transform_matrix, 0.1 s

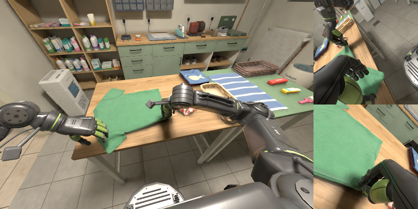R 422 -132 51, -7 0 -100, 100 1 -7, 0, tips 15 50 120, 25 54 126, 3 55 126, -12 48 122, -28 49 109. L 341 184 68, 1 -8 -100, 0 100 -8, 46, tips 15 -17 124, 21 -78 125, 4 -78 125, -12 -78 122, -28 -80 109. Base. Head -12 45. Camera 101 -16 470, 69 -15 -71, -21 -98 0
right matrix: -0.008 0.998 -0.066 0.422 1.000 0.008 0.000 -0.132 0.001 -0.066 -0.998 0.051; gripper: 0.000; thumb: 0.015 0.050 0.120; index: 0.025 0.054 0.126; middle: 0.003 0.055 0.126; ring: -0.012 0.048 0.122; little: -0.028 0.049 0.109
left matrix: -1.000 -0.004 0.010 0.341 -0.005 0.997 -0.079 0.184 -0.010 -0.079 -0.997 0.068; gripper: 0.046; thumb: 0.015 -0.017 0.124; index: 0.021 -0.078 0.125; middle: 0.004 -0.078 0.125; ring: -0.012 -0.078 0.122; little: -0.028 -0.080 0.109
base: 0.000 0.000 0.000
head: -0.209 0.785

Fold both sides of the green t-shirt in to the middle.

right thumb: 0.019 0.071 0.108; index: 0.019 0.034 0.116; middle: 0.004 0.045 0.121; little: -0.027 0.049 0.109
left matrix: -1.000 -0.003 0.014 0.342 -0.004 0.998 -0.057 0.174 -0.013 -0.057 -0.998 0.065; little: -0.028 -0.081 0.109
